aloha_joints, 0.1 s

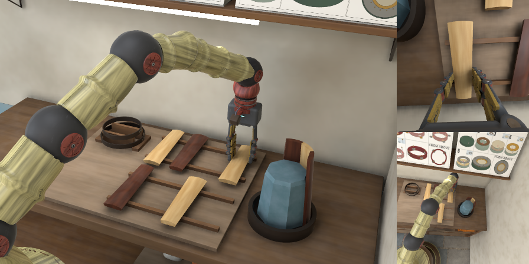R joints 0 54 -2 64 1 63 -21, 810 7 48, 0 1 -100, -37 93 1, 48. Torso joints 97. Base. Camera -134 -713 839, 62 59 -52, 70 -72 1
[-0.004, 0.947, -0.028, 1.122, 0.010, 1.091, -0.375, 0.36, 0.097, 0.000, 0.000, 0.000]

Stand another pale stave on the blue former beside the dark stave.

[-0.005, 0.944, -0.030, 1.120, 0.010, 1.099, -0.374, 0.27, 0.097, 0.000, 0.000, 0.000]
